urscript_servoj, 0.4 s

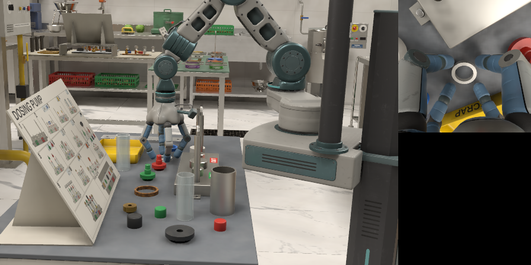R joints 49 -84 33 115 0 32 -9, 460 76 22, 0 0 -100, 72 69 0, 52, tips 0 -36 157, 36 0 158, 0 36 158, -36 0 158. Torso joints 594. Base. Camera -407 1343 463, 49 -84 -24, -86 -51 3
servoj([0.8635, -1.4709, 0.5737, 2.0056, 0.0013, 0.5644, -0.1589])
rq_move(172)
set_thumb([0.000, -0.036, 0.157])
set_index([0.036, 0.000, 0.158])
set_middle([0.000, 0.036, 0.158])
set_ring([-0.036, 0.000, 0.158])
set_torso([0.594])
set_base([0.000, 0.000, 0.0000])

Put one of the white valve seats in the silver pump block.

servoj([0.8625, -1.4704, 0.5830, 2.0056, 0.0018, 0.5539, -0.1586])
set_base([0.000, 0.000, -0.0004])
